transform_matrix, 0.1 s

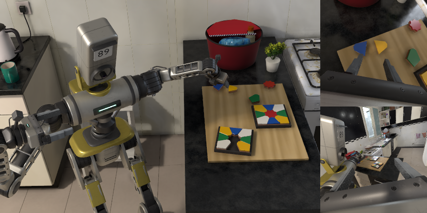R 333 -217 1314, -4 99 -9, 100 5 3, 110. L -40 664 909, -23 52 -82, 92 40 0, 57. Base. Camera 1400 -375 2131, -72 34 -61, 47 88 -7
right matrix: -0.032 0.999 -0.043 0.333 0.092 0.046 0.995 -0.217 0.995 0.028 -0.093 1.314; gripper: 0.110
left matrix: -0.330 0.916 -0.227 -0.040 0.752 0.400 0.523 0.664 0.571 0.002 -0.821 0.909; gripper: 0.057
base: 0.000 0.000 0.000

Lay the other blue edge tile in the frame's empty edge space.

right matrix: -0.032 0.999 -0.043 0.334 0.092 0.046 0.995 -0.217 0.995 0.028 -0.093 1.314
left matrix: -0.372 0.890 -0.264 -0.082 0.727 0.456 0.514 0.673 0.578 -0.001 -0.816 0.900
